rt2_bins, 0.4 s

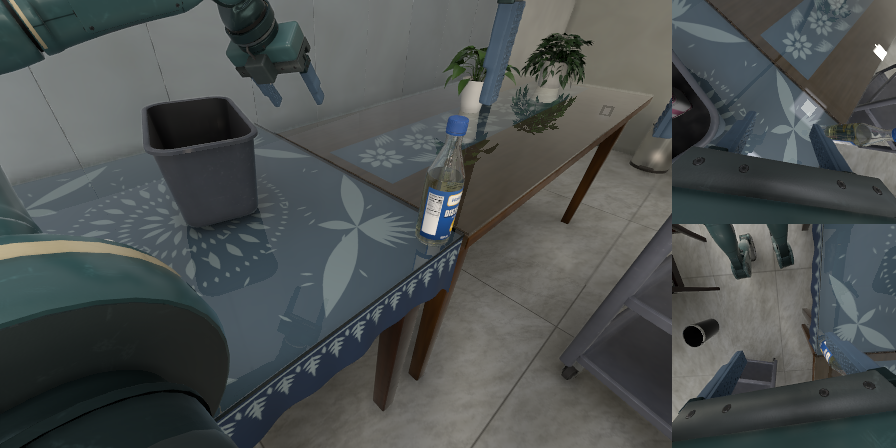R 408 82 346, 0 0 -100, 0 100 0, 110. L 488 481 265, 59 7 -81, 32 -94 15, 75. Camera 96 56 416, 61 52 -60, 65 -76 0

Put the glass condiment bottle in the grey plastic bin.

0 128 128 128 128 128 128 0 145 66 132 137 105 78 81
